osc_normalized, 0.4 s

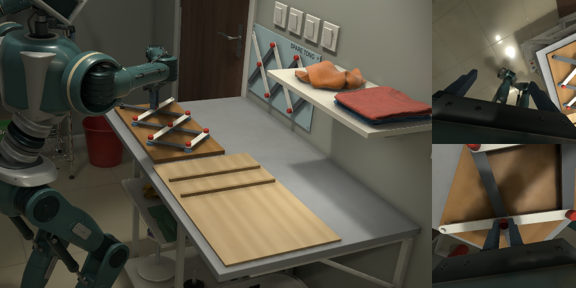R 543 46 55, 0 0 -100, -94 -34 0, 19. L 331 358 253, 0 0 -100, 42 -91 0, 110. Base. Camera -916 -1443 862, 71 57 -42, 65 -76 7

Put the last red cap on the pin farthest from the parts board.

[0.002, -0.001, -0.002, 0.011, -0.008, 0.000, 0.38, 0.000, 0.000, 0.000, 0.000, 0.000, 0.000, -1.00, 0.000, 0.000, 0.000]
